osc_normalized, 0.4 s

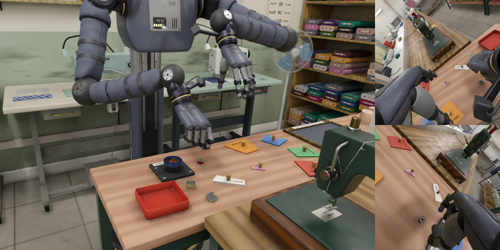R 508 -53 58, 0 0 -100, 97 26 0, 19, tips 17 23 106, 17 70 108, 6 44 74, -10 41 66, -22 39 59. L 465 76 213, 0 0 -100, -100 0 0, 96, tips 15 12 123, 21 -106 124, 4 -106 125, -13 -107 122, -28 -104 102. Camera 1187 -439 434, -83 43 -36, 44 90 4

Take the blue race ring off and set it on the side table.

[0.002, -0.008, 0.013, 0.000, 0.000, 0.000, 0.57, 0.000, -0.006, 0.025, 0.000, 0.025, 0.038, 0.000, -0.006, 0.035, 0.000, 0.000, 0.000, 0.000, 0.000, 0.000, 0.000, 0.000, 0.000, 0.000, 0.000, 0.000, -1.00, 0.000, 0.000, 0.000, 0.000, 0.000, 0.000, 0.000, 0.000, 0.000, 0.000, 0.000, 0.000, 0.000, 0.000, 0.000]
